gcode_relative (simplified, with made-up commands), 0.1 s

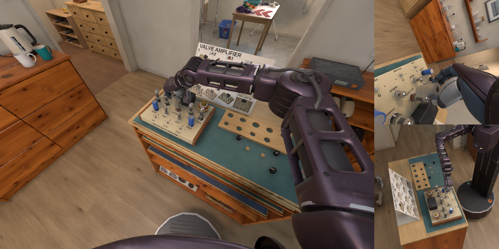R 589 95 210, 36 -9 -93, 22 98 -1, 24, tips 12 21 104, 20 57 105, 5 57 105, -8 35 47, -18 34 43. Base. Head 5 52. Camera 127 5 613, 61 5 -79, 8 -100 0

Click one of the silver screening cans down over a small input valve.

G91 G1 X8.9 Y18.5 Z-7.2 A-0.1 B0.0 C0.6 S8.6
